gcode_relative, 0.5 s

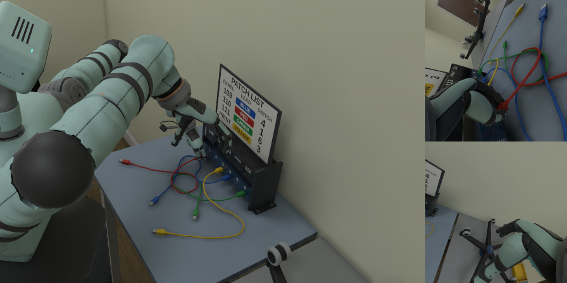R 405 0 1309, 0 0 -100, 100 0 0, 81, tips 13 -10 103, 18 89 104, 3 90 105. L 394 530 841, 27 18 -94, -57 82 0, 10, tips 13 -27 104, 21 -49 106, 6 -50 105. Base. Camera 420 -664 1824, 1 80 -61, 100 4 8

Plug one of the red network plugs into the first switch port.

T2 G91 G1 X11.5 Y7.0 Z0.1 A-0.5 B-0.6 C1.7 S0.0
